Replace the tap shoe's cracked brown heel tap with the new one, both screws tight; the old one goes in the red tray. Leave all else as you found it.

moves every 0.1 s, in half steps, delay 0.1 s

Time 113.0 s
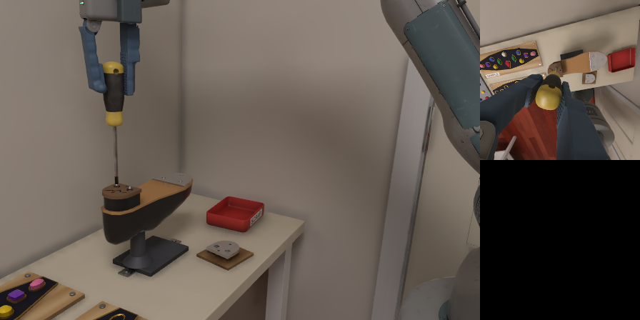C517 R457528433501600497584501554031e547471406

R498496504500450500500
R495490509501410498500
R497484508501446498500
R501484502501510502500
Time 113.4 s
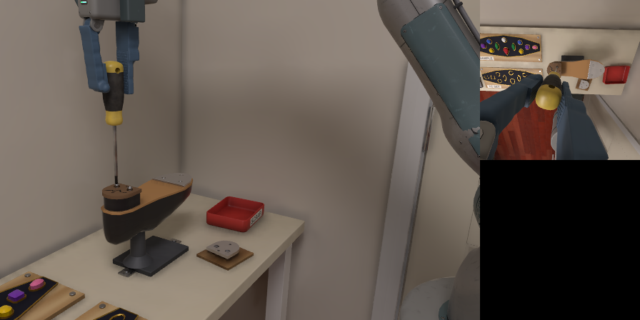C517 R456528434503600497562500579031e545472406

R504486499503560500500
R502488499503588500500
R499492499501602499500
R498492496504606498500
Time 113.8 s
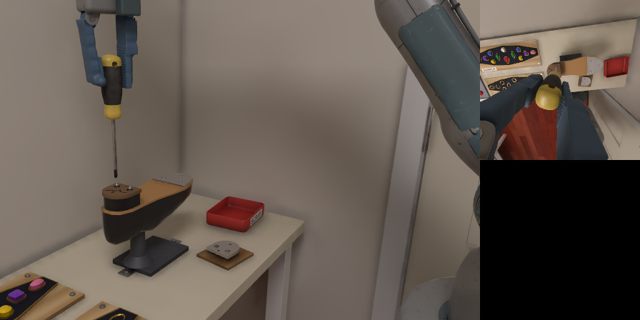C517 R456525434502600499584499554031e545472406

R495494496503608497500
R495494495502610499500
R494496496502610500500
R495496495502610502500
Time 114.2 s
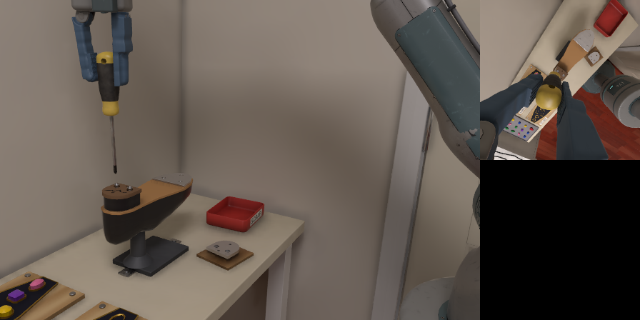C517 R454524434502600500595498468031e543474406

R495498493503610501500
R494496494501610502500
R494496495501608501500
R494496494501608503500
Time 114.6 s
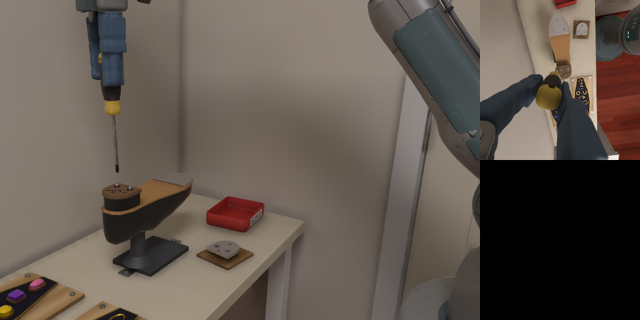C517 R452524432502600501541500409031e541475405

R495498494503610503500
R496500496502610504500
R495500497501610504500
R497500497502608504500
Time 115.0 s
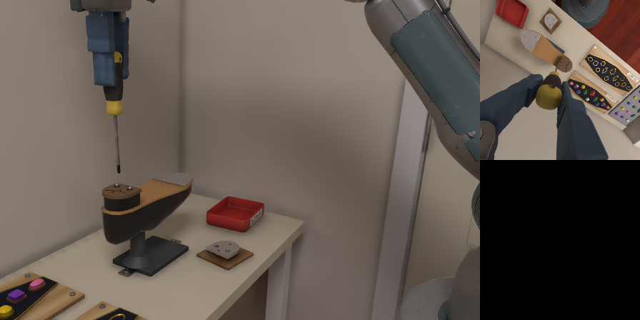C517 R450525431501600502462503407031e540475405

R499500498502602503500
R501500499503592506500
R503500499501566506500
R504502500501538503500
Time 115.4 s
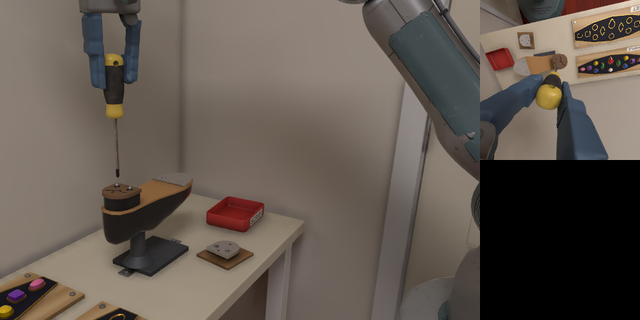C517 R449525431501600504411502455031e540475404

R504502501500518500500
R504500501500508500500
R504498501
hold
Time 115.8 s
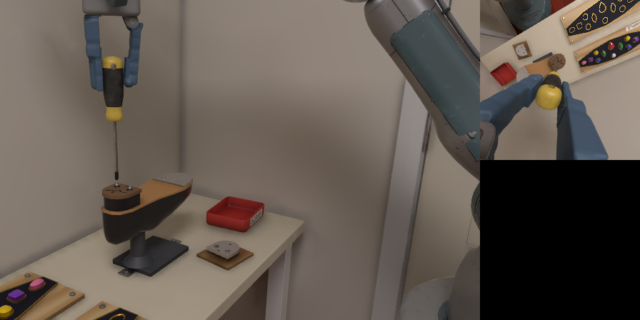C517 R449526431501600504406502466031e540475404

hold
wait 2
R504500501
R503502503499502502500
R501504502
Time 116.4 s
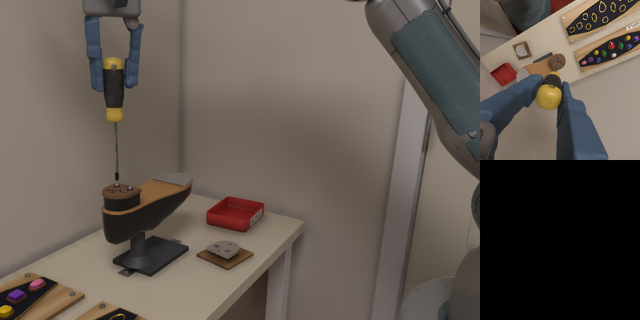C517 R449527431501600504406502467031e540475404

R502504501
R504506499
R504508501500506500500
R502504507500542500500
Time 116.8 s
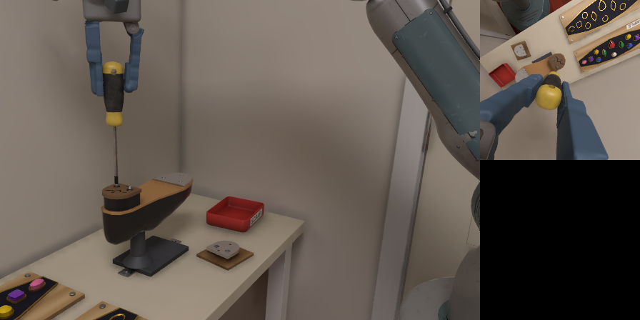C517 R449528431500600504405501468031e541474404

R502504515500582500500
R505504517500602500500
R508504516500606502500
R511504512502606502500
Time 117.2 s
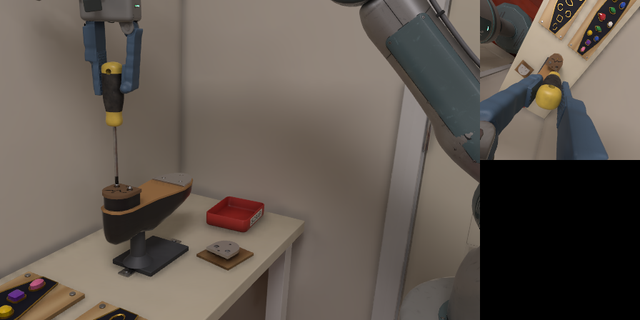C517 R450528434502600502406501535031e539476406

R513504510503606501500
R514504510502606499500
R516504507500606500500
R517504504500606500500
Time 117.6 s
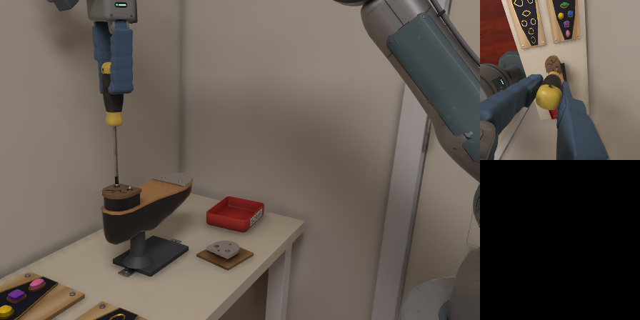C517 R452528435503600500450501586031e540476407

R515504499502600501500
R509504497502564498500
hold
R502504500500504500500
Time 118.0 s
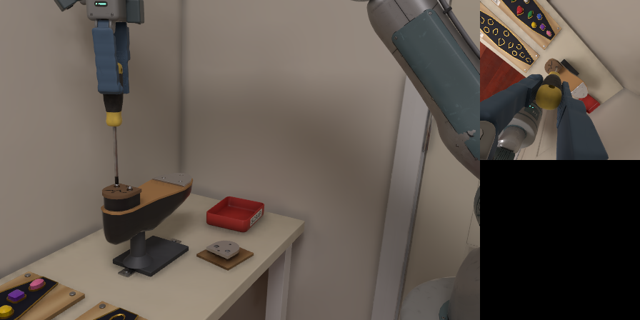C517 R454528435504600499504501600031e542475407

hold
hold
R494502499502450500500
R486502497502402500500
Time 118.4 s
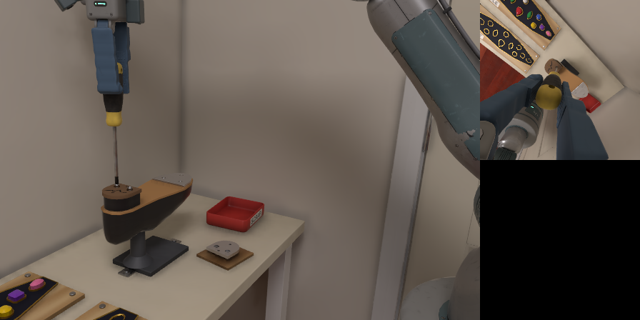C517 R454528436503600499501501600031e542474407

R486502493502382500500
R490502493499380502500
R492502489499378502500
R492504488500378500500
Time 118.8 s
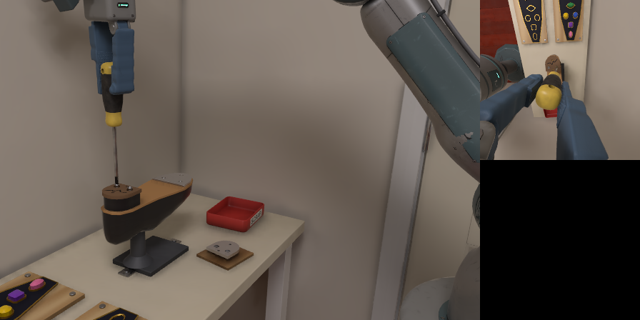C517 R451528434503600503425500566031e539476406

R497500485500380500500
R500500485499380498500
R504500485498380498500
R507500486498380498500
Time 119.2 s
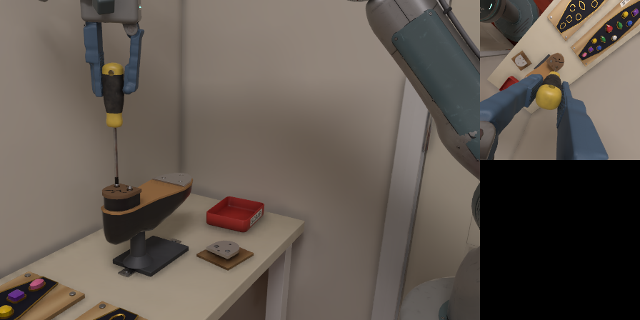C517 R449528431500600505402501482031e541475404

R511500488498380499500
R514500489500380500500
R516502493501380498500
R516502495502380499500
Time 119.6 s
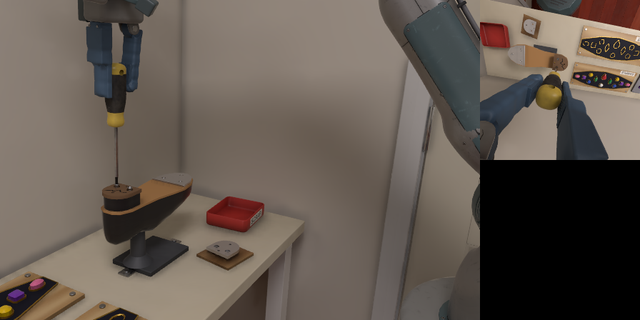C517 R451528428497600503452501412031e545471403

R517502499501382497500
R517502503502382498500
R518502506502380498500
R517502508502380500500
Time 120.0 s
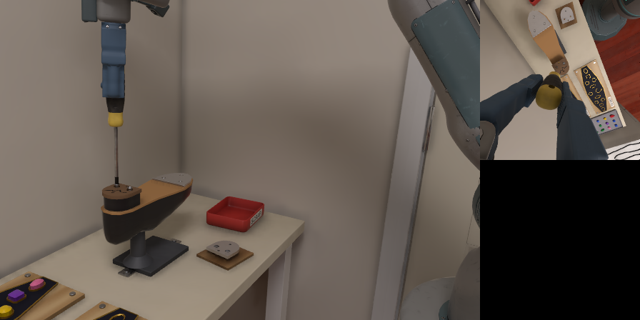C517 R454528428497600499537501407031e548469403

R514502512502380501500
R510502513503380500500
R507500515503380500500
R505500515503380501500
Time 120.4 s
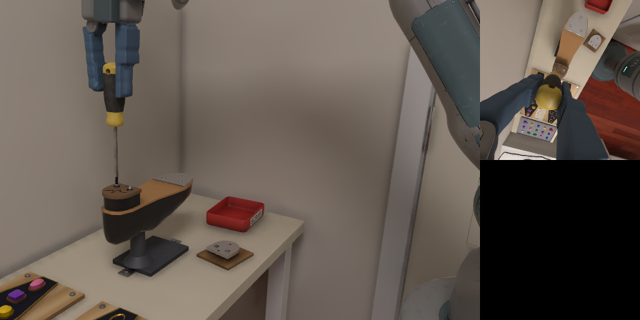C517 R457528430499600497596500471031e549469404

R503502516502382502500
R502500514502390502500
R500500508502430502500
R501500503502474501500
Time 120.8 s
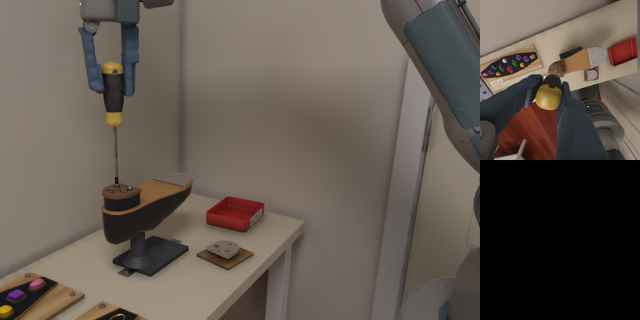C517 R457528433501600497587501550031e546471406

hold
hold
R499492506500452500500
R494482510500412500500
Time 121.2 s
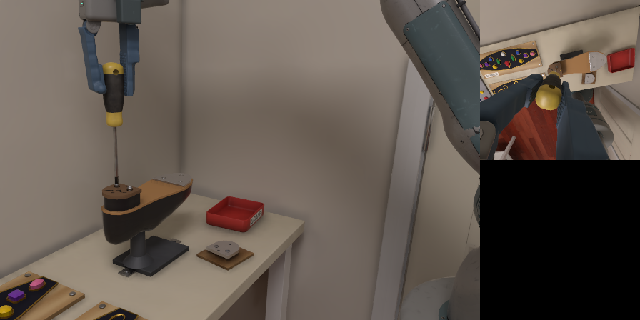C517 R457528433502600497582500557031e546471406

R495472509494442501500
R495470507487500503500
R488496517473546504500
R476528530462572501500
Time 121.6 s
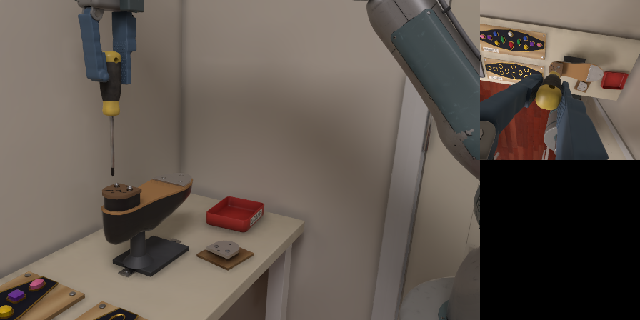C517 R454524436500599487568509572031e542476411

R466562541454584497500
R461584542454588495500
R461600541455590491500
R465610541455588489500
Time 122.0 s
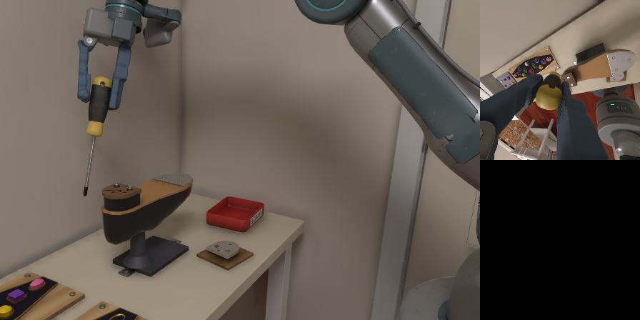C517 R447539444489592462596520520031e538482421

R468618535459580487500
R475620528463570488500
R483610517472554490500
R492592511480538492500
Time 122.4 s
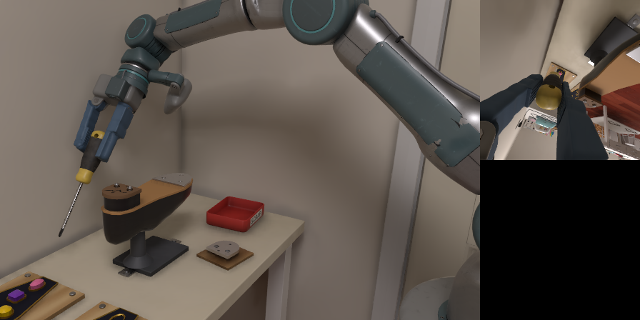C517 R440564451471580447592508461031e536490432

R497564504488520495500
R501540502495508499500
R504526507
R508520514502502499500
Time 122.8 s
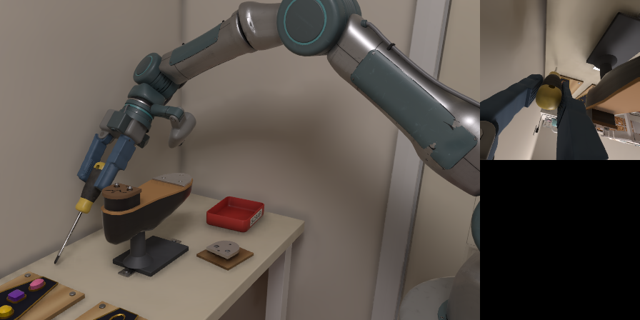C517 R439578452466576445586502449031e535495436

R513522520501502497500
R516530525
R516538530502500496500
R516542530502500496500
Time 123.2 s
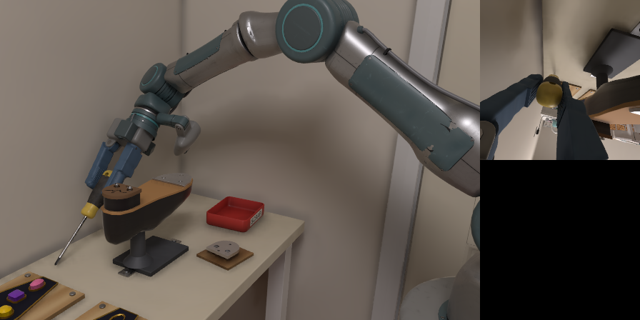C517 R442583457466576445585500448031e535497438

R517546527501500494500
R516548523
R514550520501500495500
R512550516
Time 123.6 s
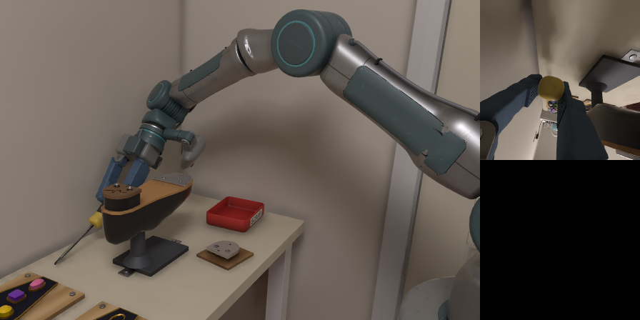C517 R445594463468576444585498448031e533505444

R512548512501500495500
R509544507
R506534503502498496500
R505526501501498497510
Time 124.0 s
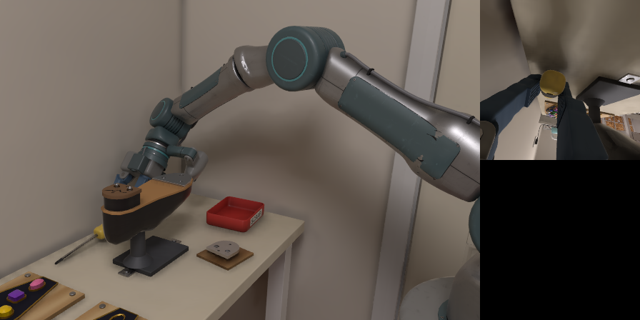C517 R446602465469576443585496448031e532510447

R504514500
hold
R501496497
hold
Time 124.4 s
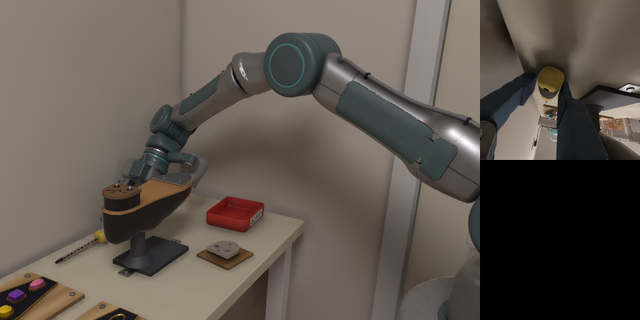C517 R447605466470576443586495448041e532512448

R503496496
R506494494
hold
hold
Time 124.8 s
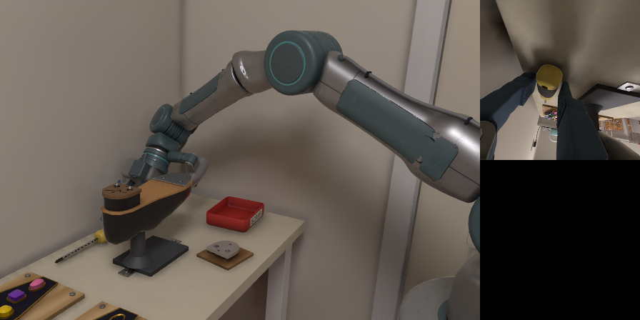C517 R447605465470577443586495449041e532511447

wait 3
R501498497
hold
hold
R501496497
hold
hold
R502480499
R502460499
